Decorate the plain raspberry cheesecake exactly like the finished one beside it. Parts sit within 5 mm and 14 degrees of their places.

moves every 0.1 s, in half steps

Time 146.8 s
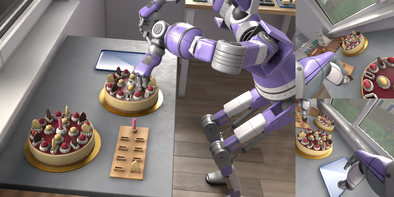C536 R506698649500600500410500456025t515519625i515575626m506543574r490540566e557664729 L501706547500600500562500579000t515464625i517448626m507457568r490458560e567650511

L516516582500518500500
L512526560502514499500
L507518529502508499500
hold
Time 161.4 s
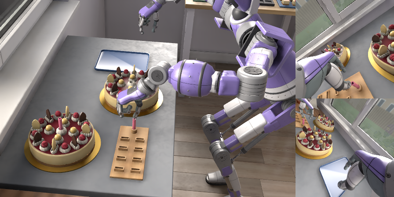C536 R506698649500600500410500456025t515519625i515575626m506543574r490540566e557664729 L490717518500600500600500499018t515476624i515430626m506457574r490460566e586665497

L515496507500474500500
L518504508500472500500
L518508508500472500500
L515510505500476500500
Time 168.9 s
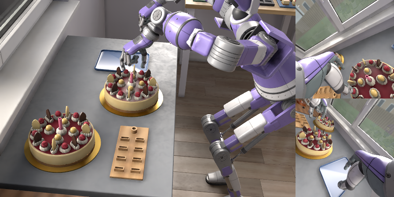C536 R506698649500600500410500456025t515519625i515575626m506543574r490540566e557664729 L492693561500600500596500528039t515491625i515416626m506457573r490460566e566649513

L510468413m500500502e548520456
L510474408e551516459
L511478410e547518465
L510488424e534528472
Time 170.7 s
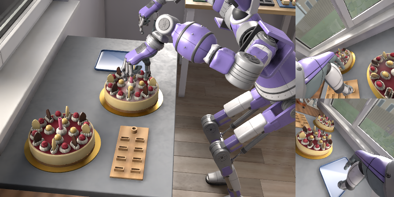C536 R506698649500600500410500456025t515519625i515575626m506543574r490540566e557664729 L495688535500600500596500528039t515491625i515416626m506457574r490460566e580656501

done
